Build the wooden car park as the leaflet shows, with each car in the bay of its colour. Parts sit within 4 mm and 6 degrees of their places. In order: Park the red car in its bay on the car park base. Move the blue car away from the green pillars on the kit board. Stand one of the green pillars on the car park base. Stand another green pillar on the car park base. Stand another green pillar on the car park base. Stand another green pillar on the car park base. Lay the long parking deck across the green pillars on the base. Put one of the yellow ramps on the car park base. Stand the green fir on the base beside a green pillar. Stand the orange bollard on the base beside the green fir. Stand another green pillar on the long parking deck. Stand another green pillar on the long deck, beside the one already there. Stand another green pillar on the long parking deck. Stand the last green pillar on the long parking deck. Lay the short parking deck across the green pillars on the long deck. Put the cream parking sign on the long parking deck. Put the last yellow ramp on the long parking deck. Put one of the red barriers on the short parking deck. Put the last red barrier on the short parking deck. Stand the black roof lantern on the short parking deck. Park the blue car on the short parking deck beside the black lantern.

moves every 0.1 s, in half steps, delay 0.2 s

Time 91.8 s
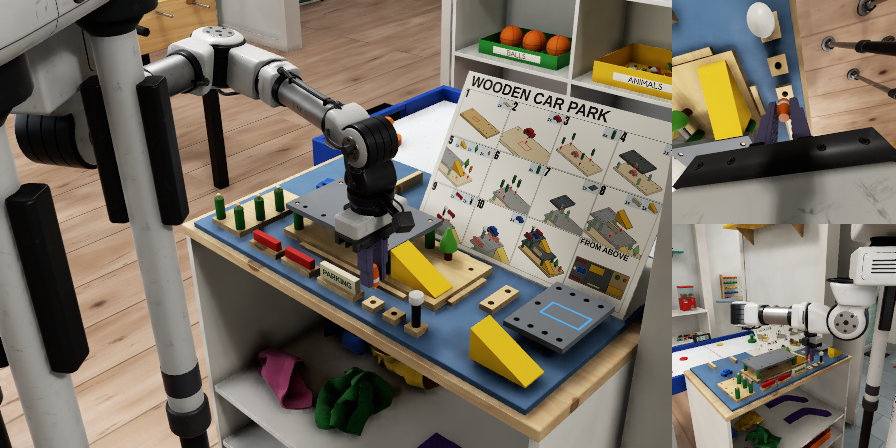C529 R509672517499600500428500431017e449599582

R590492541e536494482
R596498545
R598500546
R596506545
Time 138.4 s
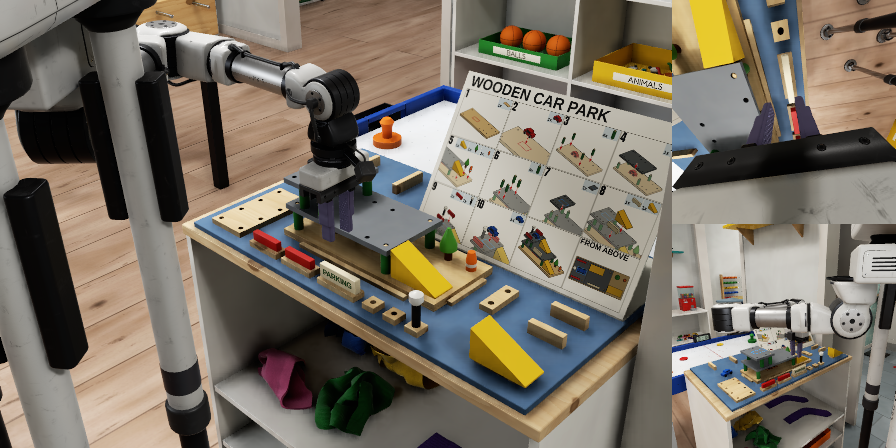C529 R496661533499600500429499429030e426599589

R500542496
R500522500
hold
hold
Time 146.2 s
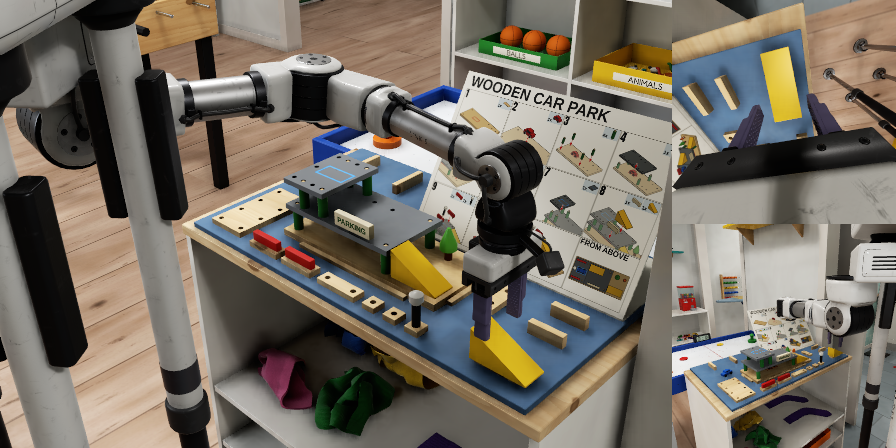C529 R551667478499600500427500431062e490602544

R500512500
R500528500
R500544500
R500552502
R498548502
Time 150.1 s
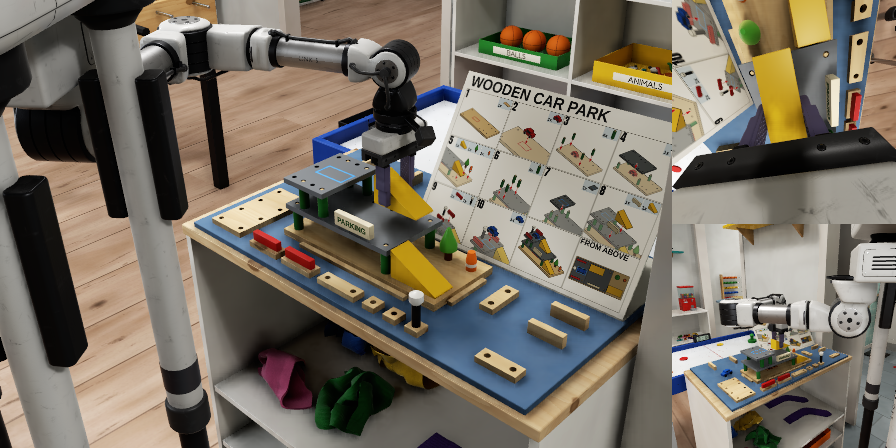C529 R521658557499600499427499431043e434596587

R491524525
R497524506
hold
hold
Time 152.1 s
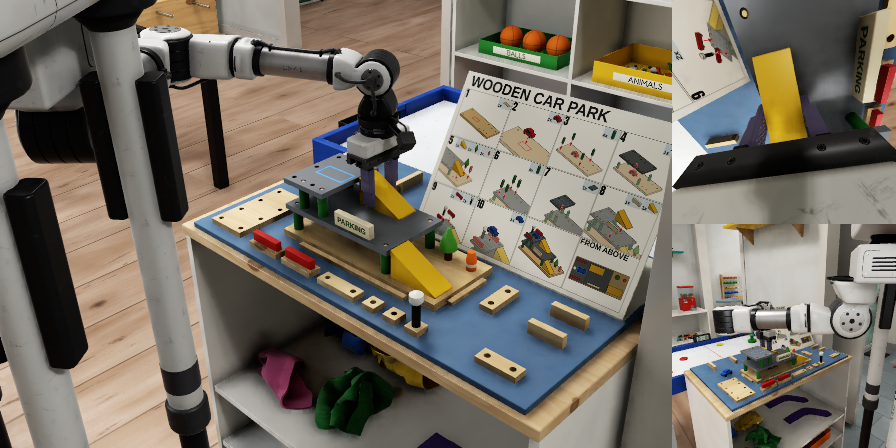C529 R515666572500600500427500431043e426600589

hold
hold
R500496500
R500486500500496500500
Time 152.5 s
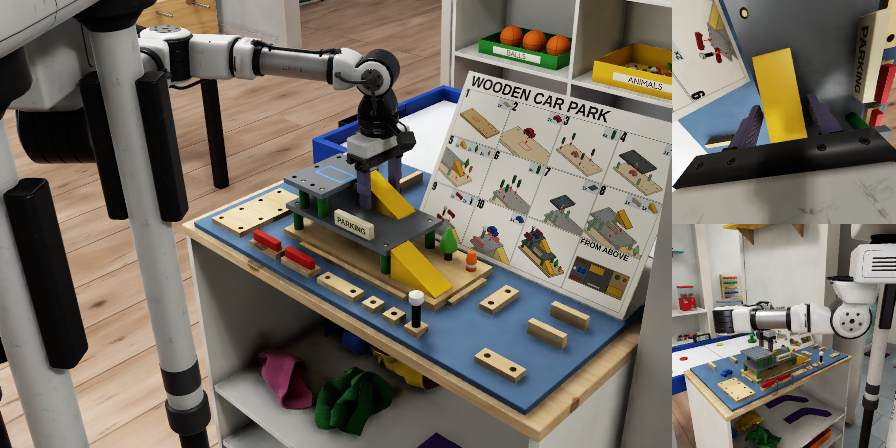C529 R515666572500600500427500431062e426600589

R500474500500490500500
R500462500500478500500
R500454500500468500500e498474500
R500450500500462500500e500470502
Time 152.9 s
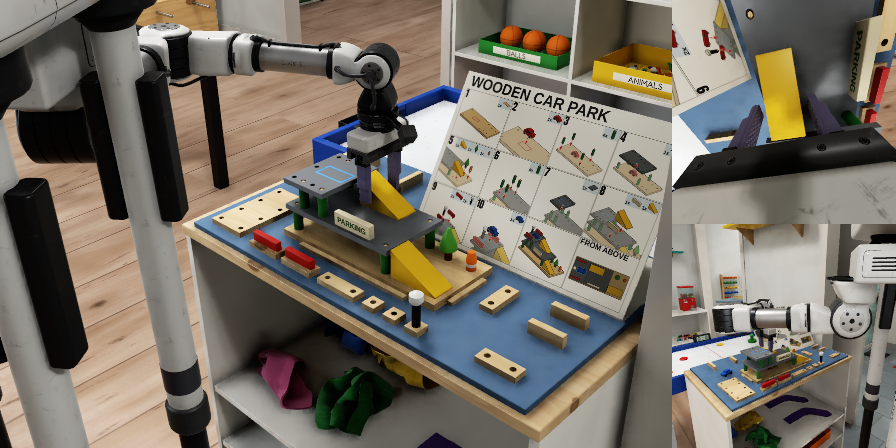C529 R515662572500600499431500428062e426599589

R500450498500462500500e500472502
R498452498500462500500e498480500
R494450497500462500515e492472501
R485458490498464500500
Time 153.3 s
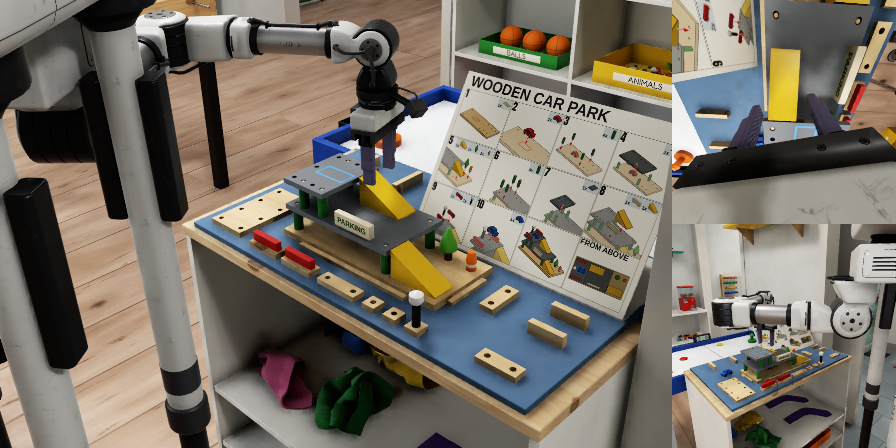C529 R515652572500600500453500412062e426594589

R478462485498464500500
R472470481500462500500
R465480476500462502500
R461488475500462502500
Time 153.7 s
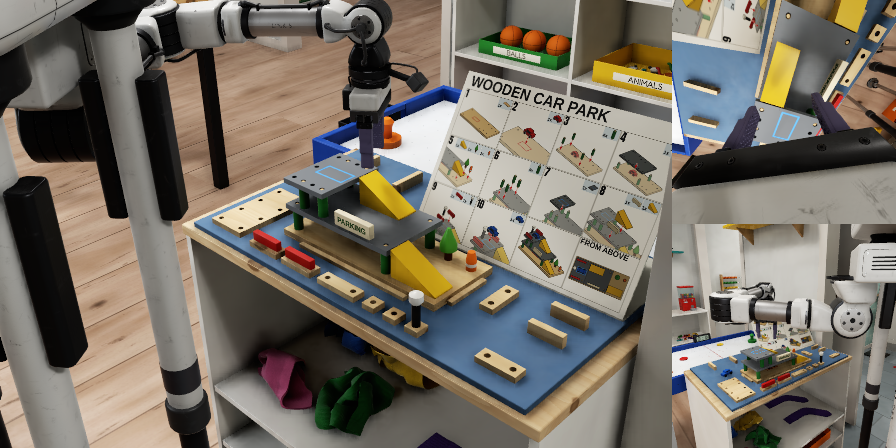C529 R511643569500600499478499402077e424589589

R458496473500462500500e468488502
R458500471500464500500
R458500471498464500500
R458500473498462500500
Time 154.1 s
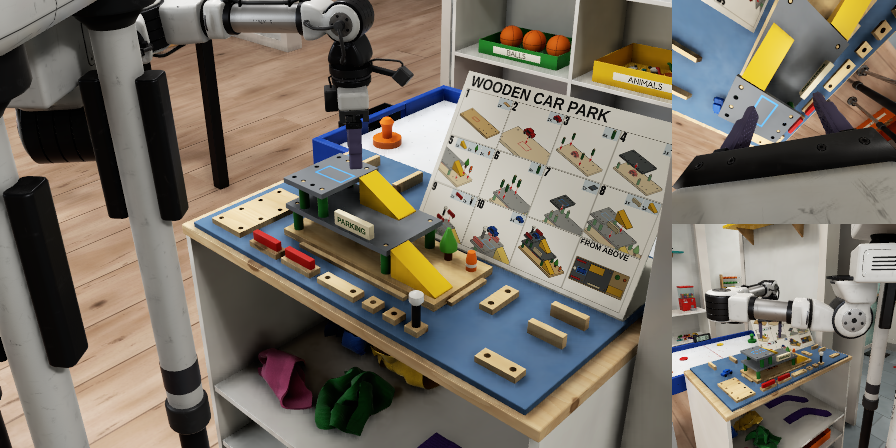C529 R503641564500600500506500400077e418587590

R458500473498462500500
R460500473500462502500
R460500473500462502500e472488499
R458500473500464500500e469488498
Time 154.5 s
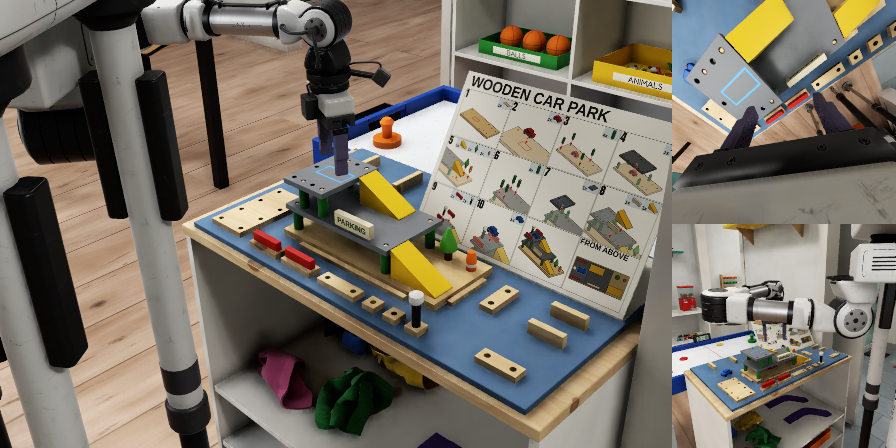C529 R494641558500600499533499405077e411587590

R458504473500464500500e469492498
R460510473498462500500e471498497
R463520474498466500500
R467534478500476500500
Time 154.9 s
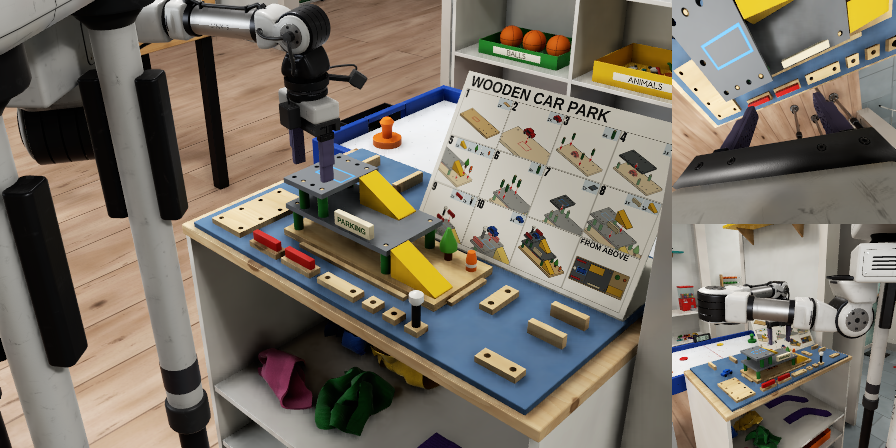C529 R487641553500600500554500416077e405585590

R474548483500488500500
R487560492
R496568497
R498572498
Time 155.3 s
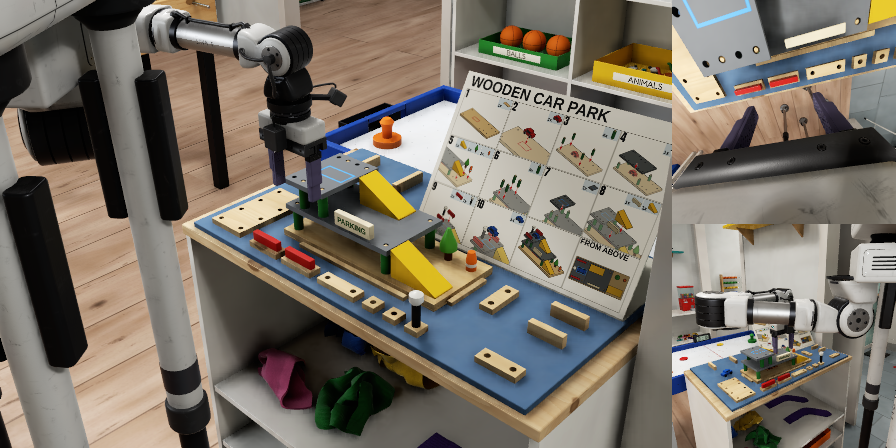C529 R480648548500600500569500427077e400587589

R500572500
R500570500e506530499
R500568500e506526499
R500556500
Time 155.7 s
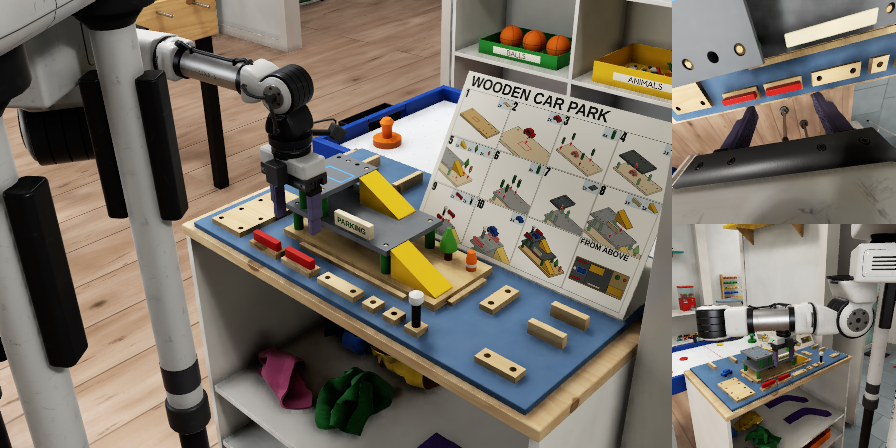C529 R479664547500600499569500427077e400596590

R500540500
R500520500
R500506500
hold
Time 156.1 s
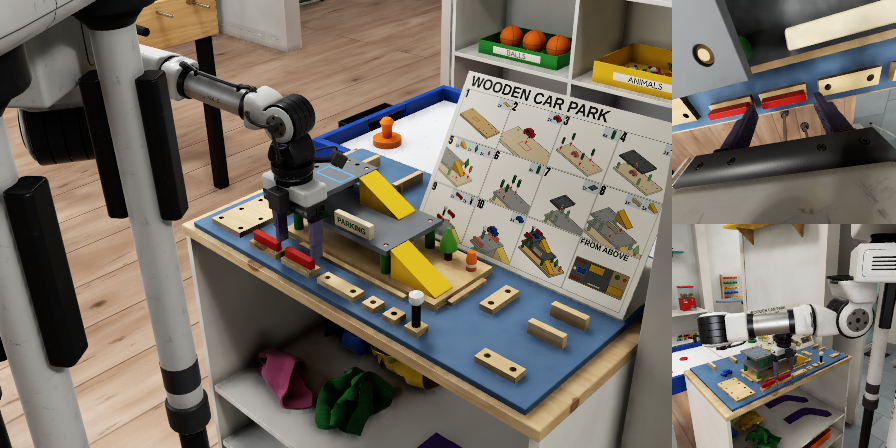C529 R479675547500600499568500427077e401601589

hold
R500510500
R500520500500498502500
R498526500
R498522502
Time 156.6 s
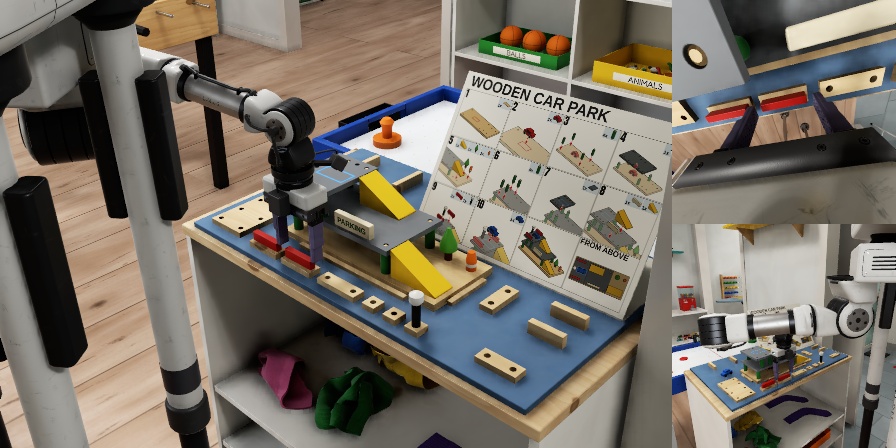C529 R479676547500600500568500427077e401602589

R500514502
hold
hold
R500500500500500500497
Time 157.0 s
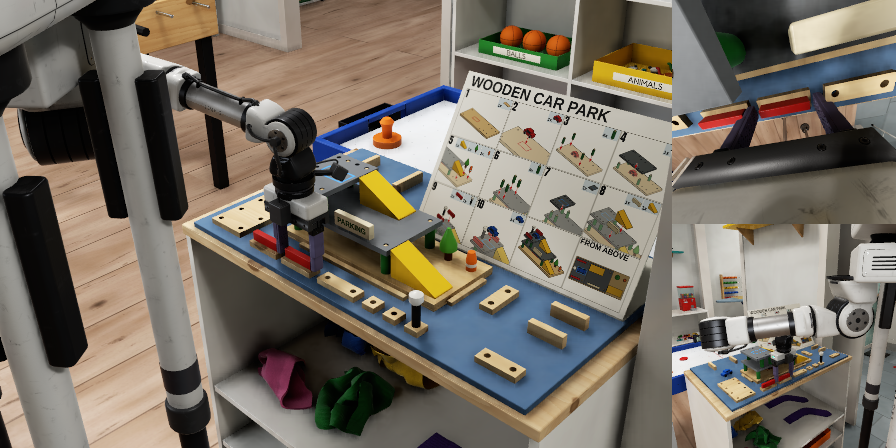C529 R479680548499600500569500428077e401604589

R500500500500500500496
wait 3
R500500500500500500497
hold
R500500500500500500497
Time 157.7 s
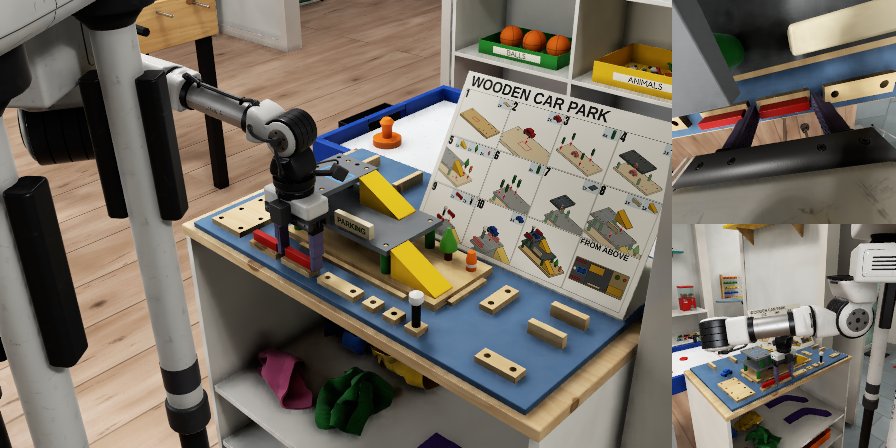C529 R479680548499600500569500428073e401604589

hold
R500500500500500500497
hold
hold
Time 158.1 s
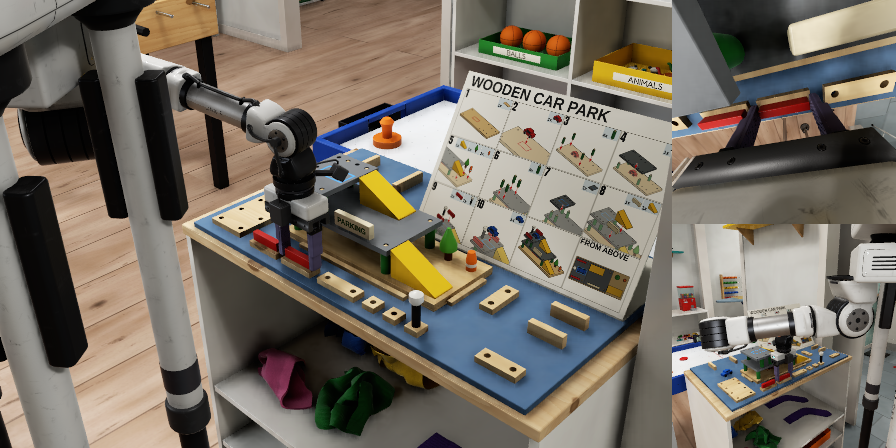C529 R479680548499600500569500428067e401604589

R500498500
R500486500
R500468500
R500440500e498466502
R500418500e493450505
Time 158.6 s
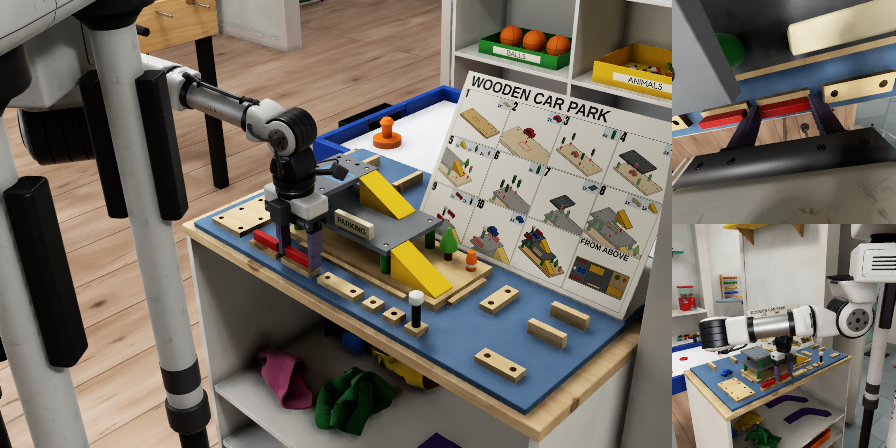C529 R479679548499600500569500428066e401604589

R498402500e494442503
R500398502
R508408517
R518432534
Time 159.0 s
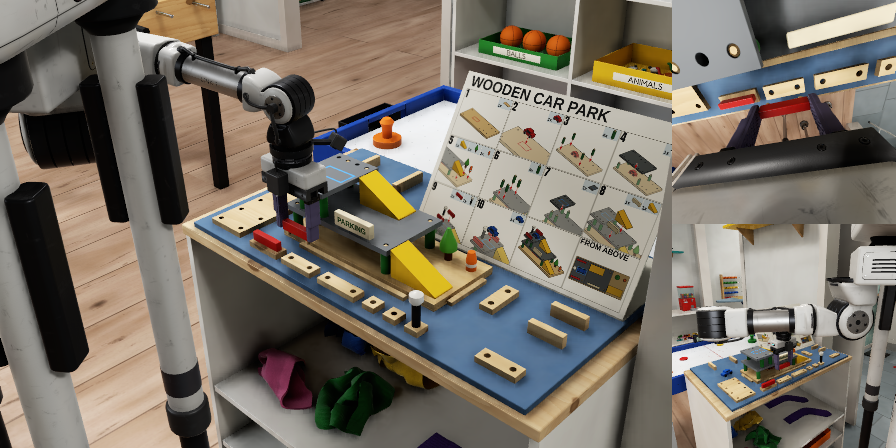C529 R479667548499600500569500428066e400595590

R532456563
R545478585e510490501
R550488597e516496502
R550490597e524494501
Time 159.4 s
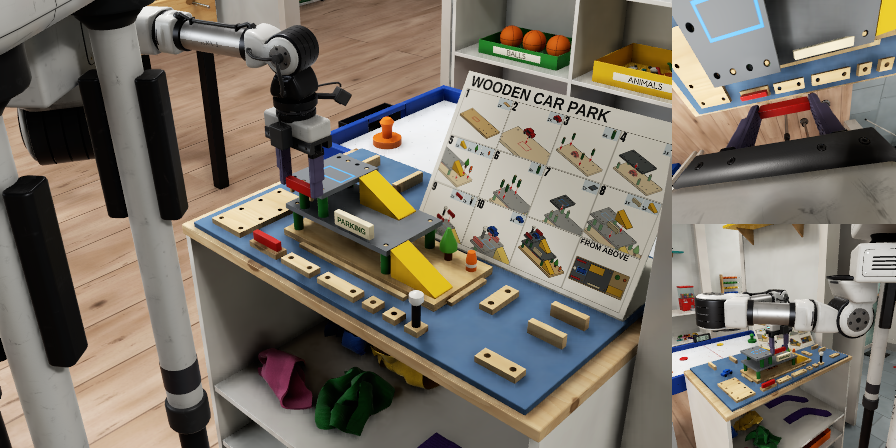C529 R482649553499600500569500428066e400588589

R550490597e529498503
R550492595e531498502
R547496589
R539506576
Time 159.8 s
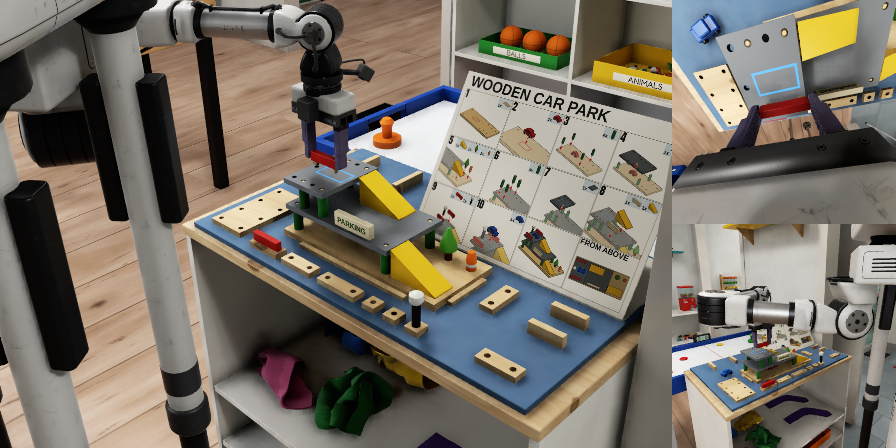C529 R493646575499600499569500428066e405587590

R526518549
R513530523
R503524508
hold
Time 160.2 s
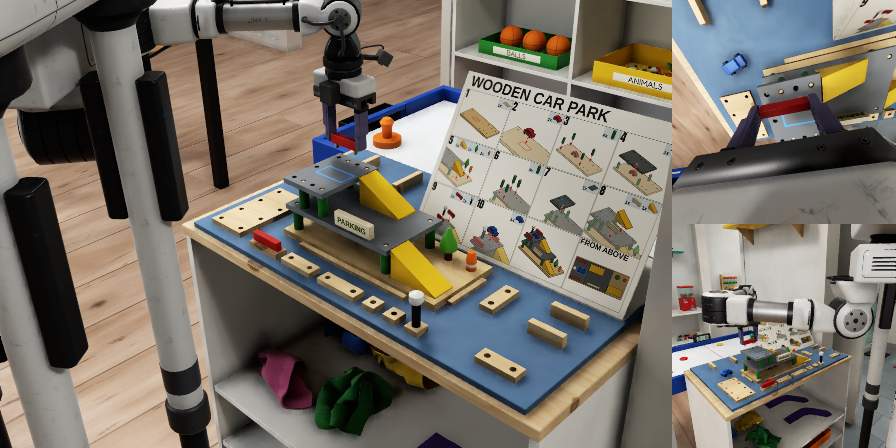C529 R501646590499600499569500428066e411588590

hold
hold
R500502500
R500508500500500498500
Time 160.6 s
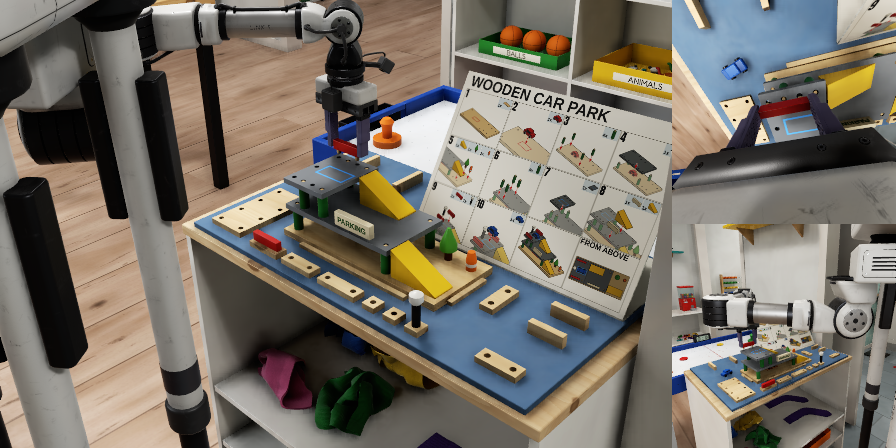C529 R501650591499600500569500428066e412590590

R500512500
R500512500
R500512500
R500512500
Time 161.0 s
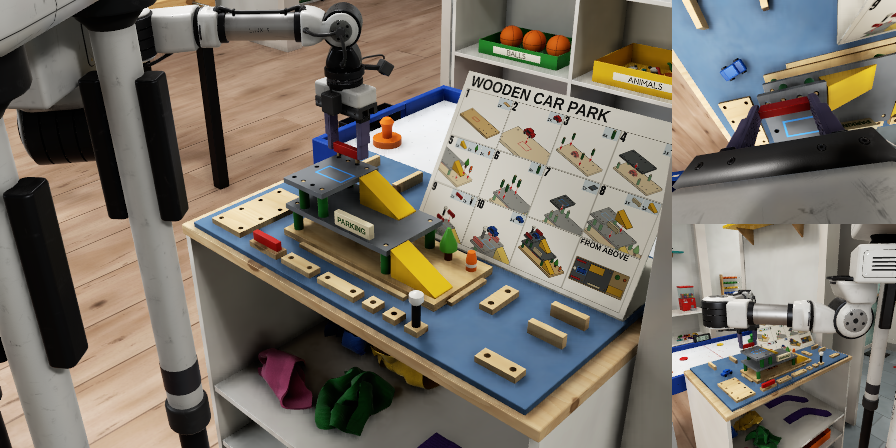C529 R502651591500600499569500428066e411591590

R500512500e500498500
R500508500
hold
hold
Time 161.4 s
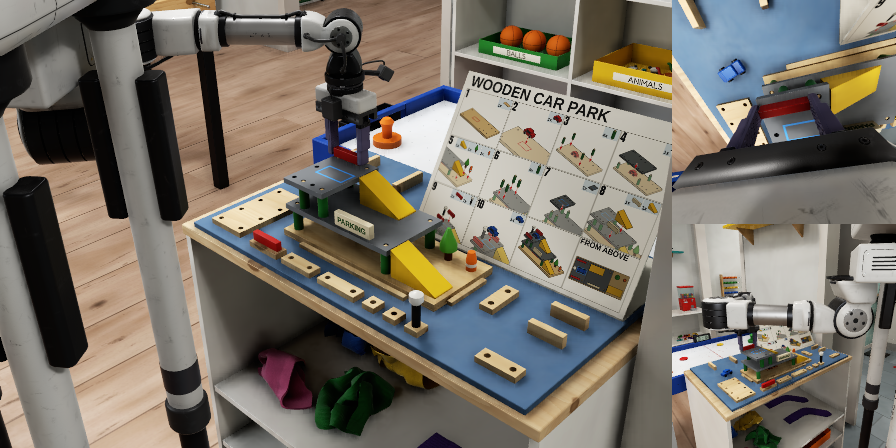C529 R502654591500600499569500428066e411592590

hold
R500500500500500500511
hold
hold
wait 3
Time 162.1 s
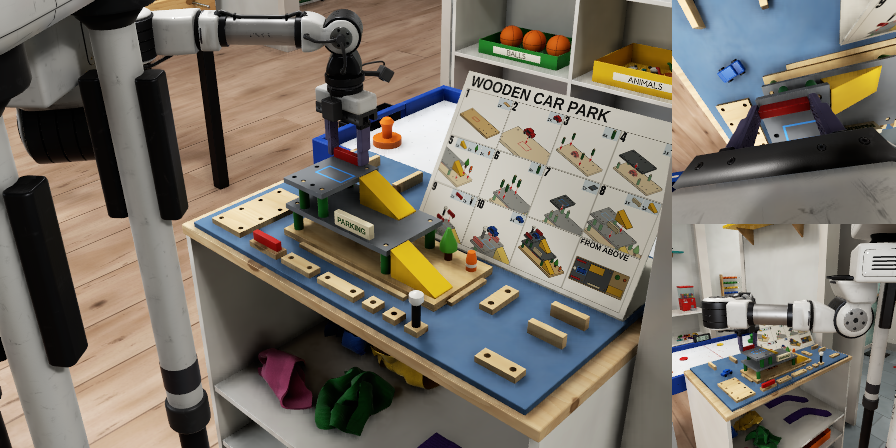C529 R502654591500600500569500428067e411592590

R500494500
R500480500
R496466498
R487462492
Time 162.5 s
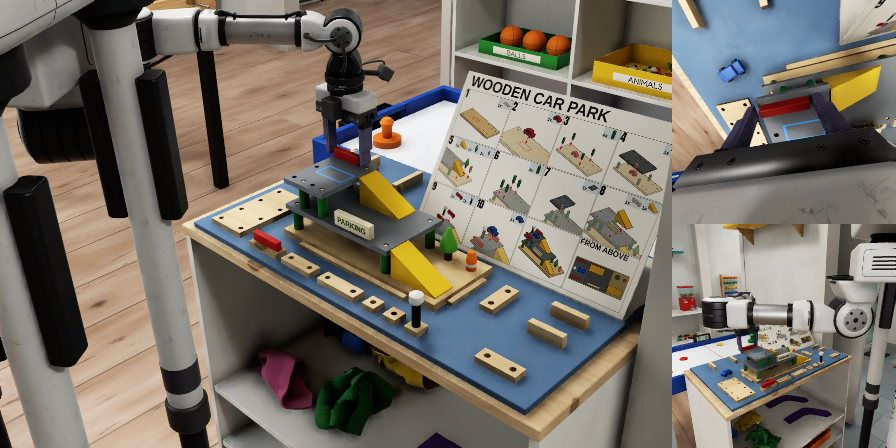C529 R502653591500600499569500428077e411592590

R471470479
R447490460
R427508446e431494494
R418516439
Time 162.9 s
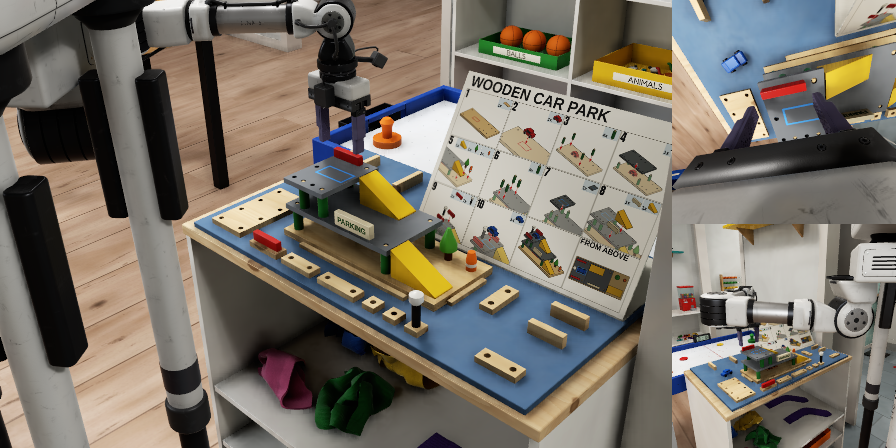C529 R499647589500600500569500428077e408589590

R414518436
R413518434
R416522438
R425534445e435508480
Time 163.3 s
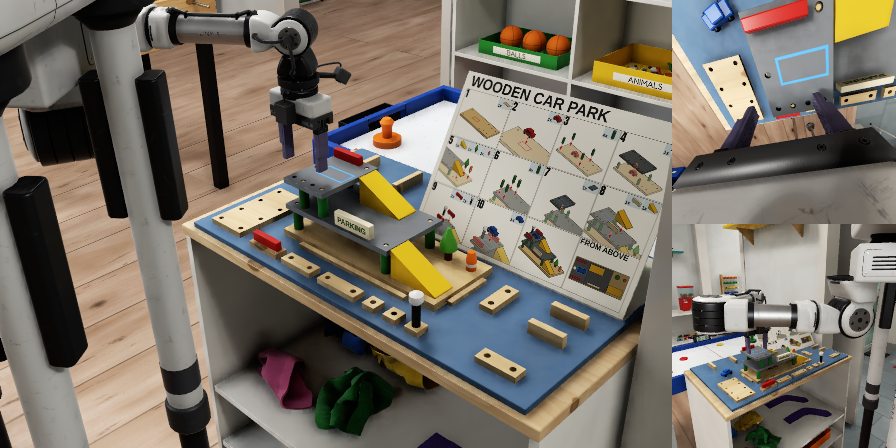C529 R480649575500600500569500428077e393589588

R440546455e447514482
R460558471498502502500
R480566484
R491570493
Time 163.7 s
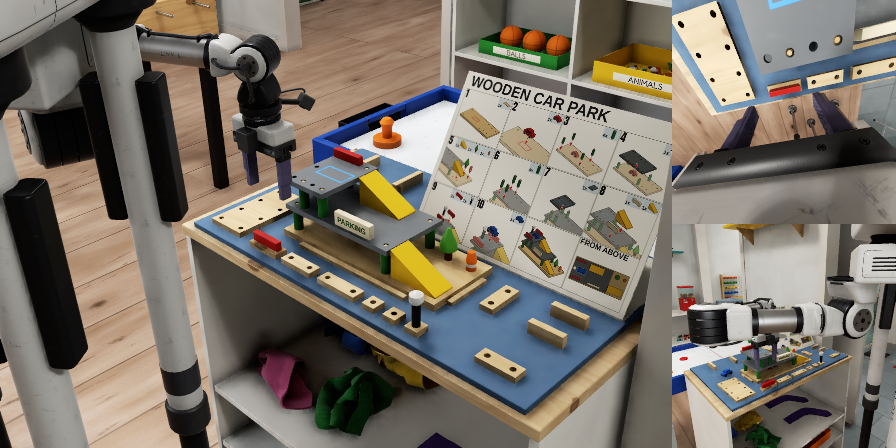C529 R466657565500600500569500428077e378591584

R498568496
R500556500
R502540500
R500520500
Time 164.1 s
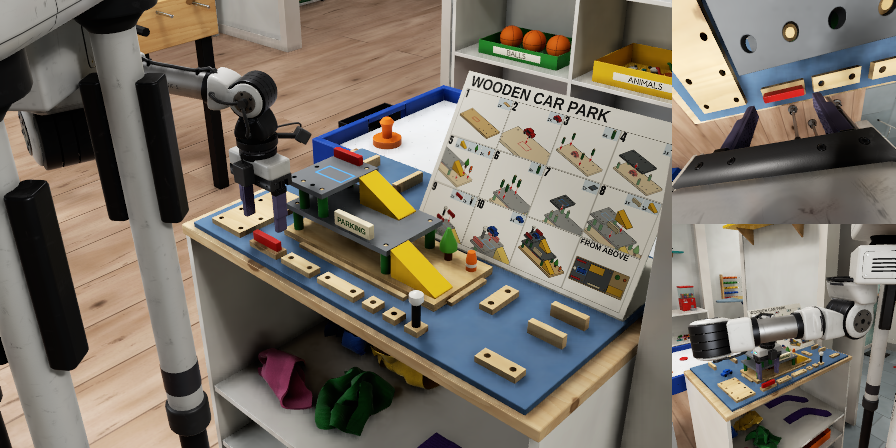C529 R464671563500600499568500427077e377599583

R500506500
hold
hold
R500510502e502500500
R500520502e502504500
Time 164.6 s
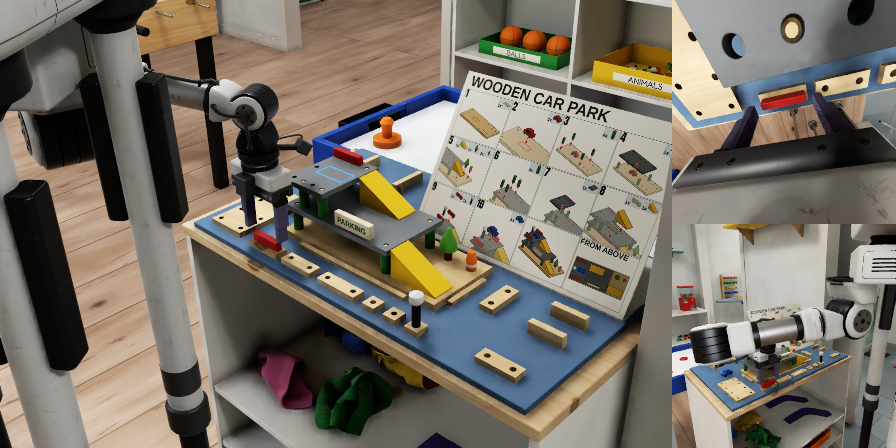C529 R464675563500600499568500427077e377602583

R500526502502498500500e504510500
R500524500e502510500
R500514500
hold
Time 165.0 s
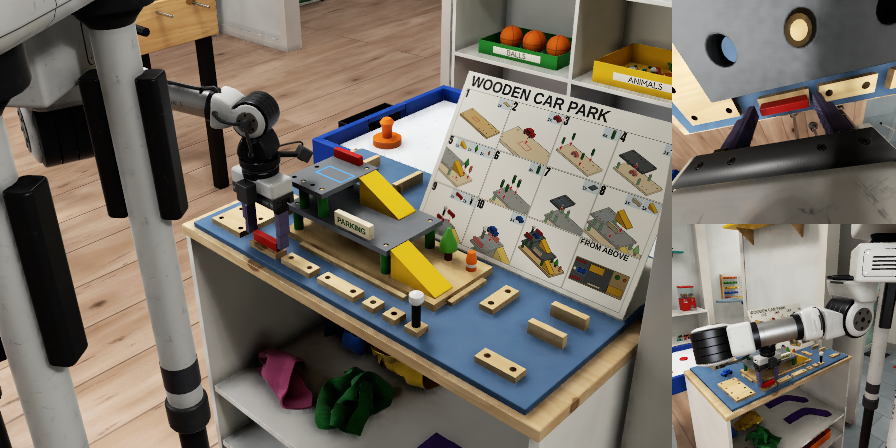C529 R464679564500600500569500428077e378603583

hold
R500500500500500500497
R500500500500500500496
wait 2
R500500500500500500497
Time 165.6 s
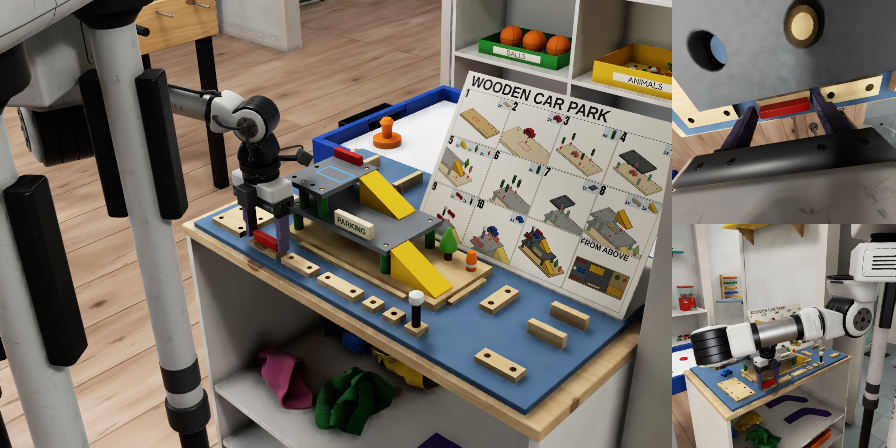C529 R464680563500600500569500428076e378604583

hold
R500500500500500500497
hold
R500500500500500500497
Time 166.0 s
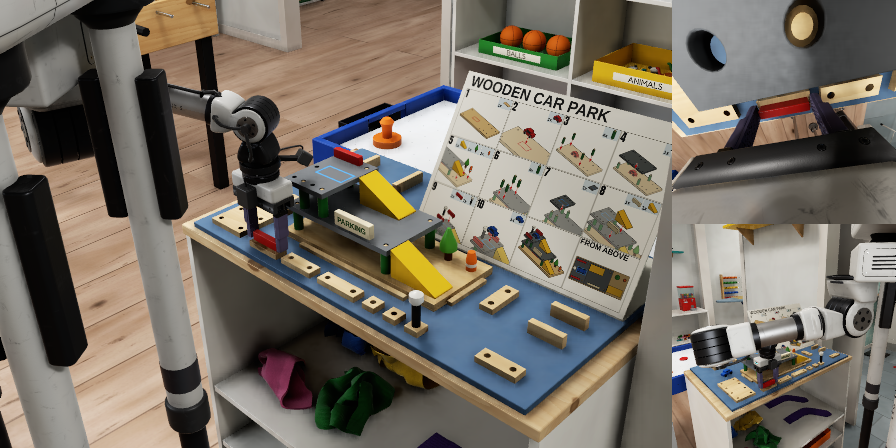C529 R464680563500600500569500428067e378604583

hold
R500498500
R500486500
R500470500
R500444500500500500496
R502422502500500500509
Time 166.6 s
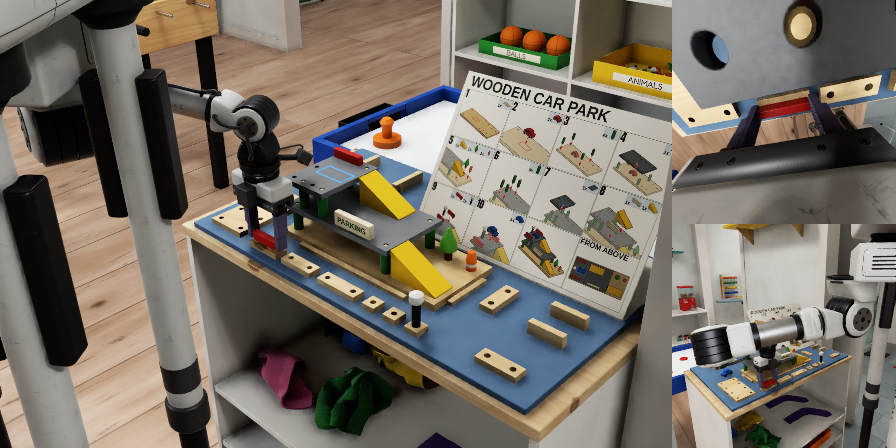C529 R464680563500600500569500428066e378604583

R515408508e509450507
R532406516e526450513
R552414526
R562426531
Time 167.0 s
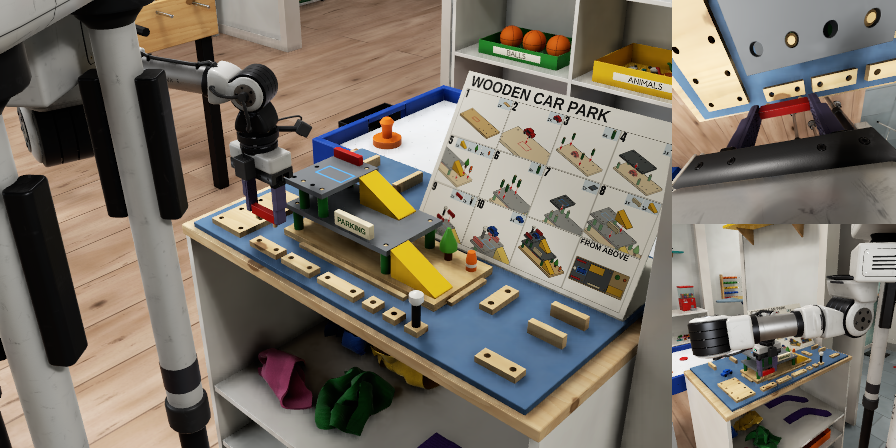C529 R465664564500600500569500428065e378596584

R562446531
R552464526
R532494516e533494506
R517516508e512500503
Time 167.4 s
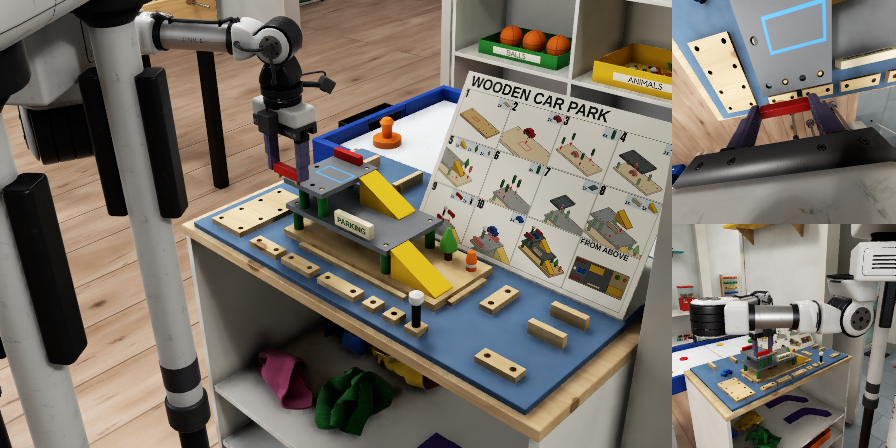C529 R477649570499600500569500428066e389589587

hold
R500506502
R500500500
hold
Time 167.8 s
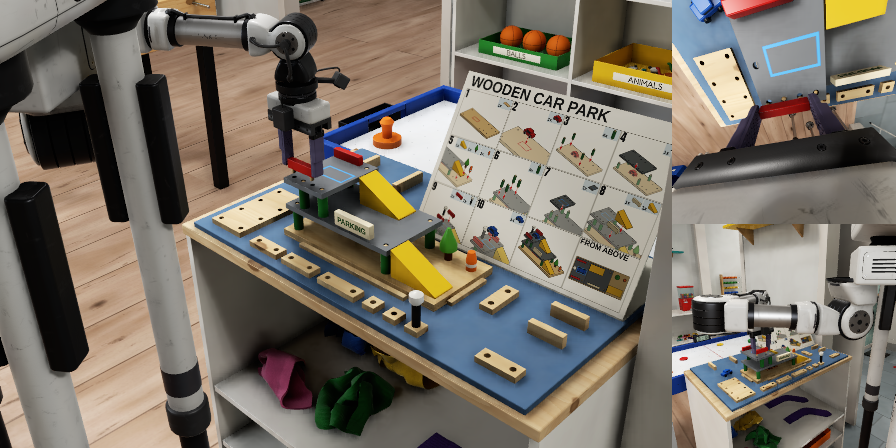C529 R482650573500600500569500428066e393589588

hold
R500504500498500500500
R500508498
R500510498
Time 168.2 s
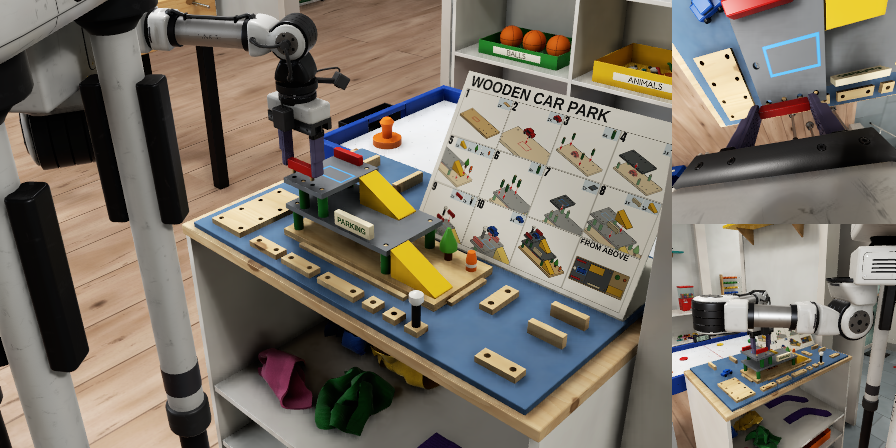C529 R482650573500600500569500428066e393589588

R502512500
R502512500
R500510500
R500510500
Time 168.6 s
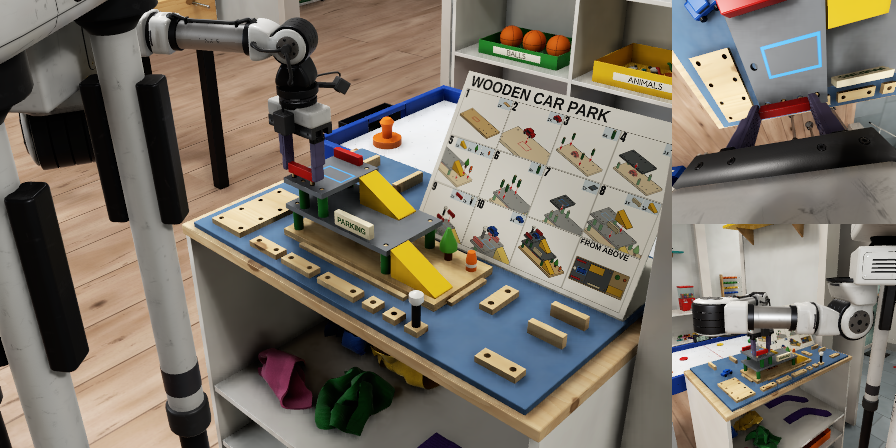C529 R482652572500600499569500428066e393590588

R500510500
hold
hold
hold
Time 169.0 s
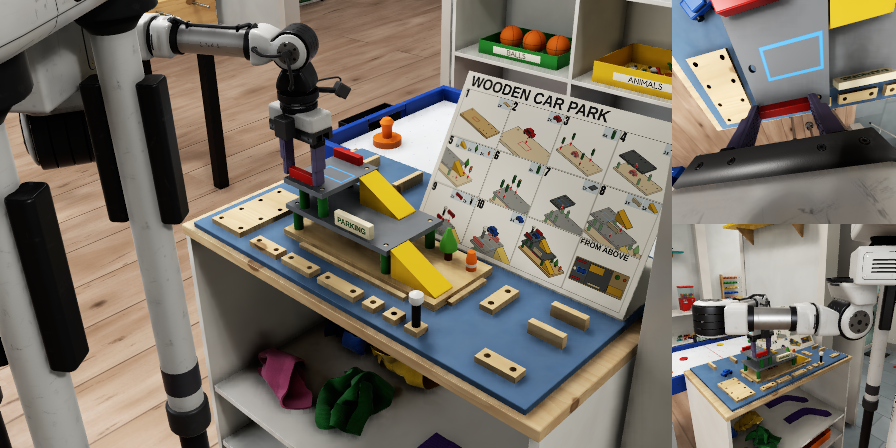C529 R482654572500600499569500428066e393591588

R500500500500502500511
hold
hold
hold
hold
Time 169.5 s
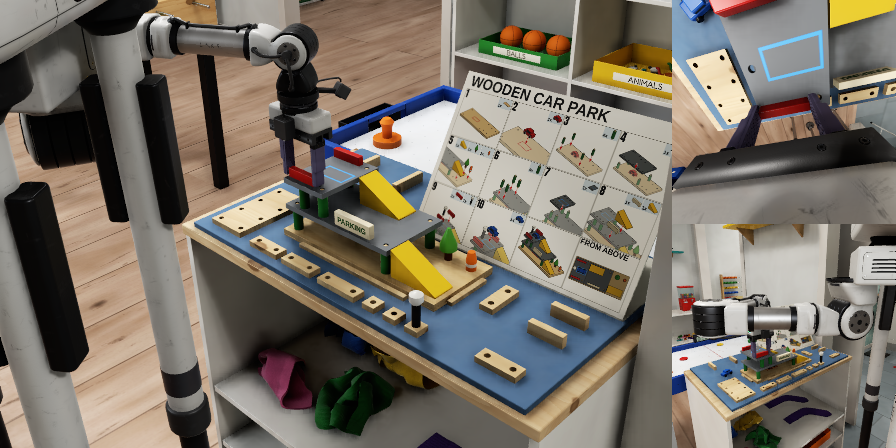C529 R482654572500600499568500427066e393591588

hold
R500492500
R500474500500502500500
R503462494500508500497
R510464481500512500500
